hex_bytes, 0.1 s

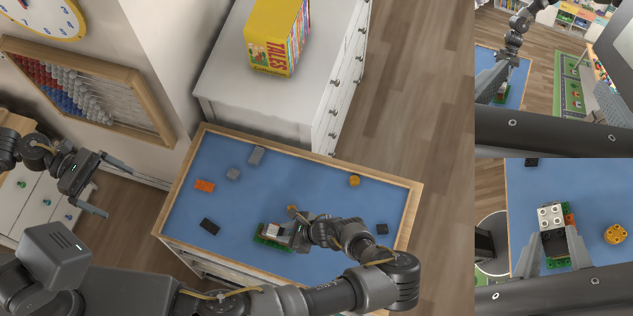R -89 1506 436, -65 72 23, 34 0 94, 31. L -445 1088 429, 87 28 -41, -40 -11 -91, 110. Camera 1615, -13 90 41, 99 15 0

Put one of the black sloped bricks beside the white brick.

7F17F9810800800800CEF800800800800800800000
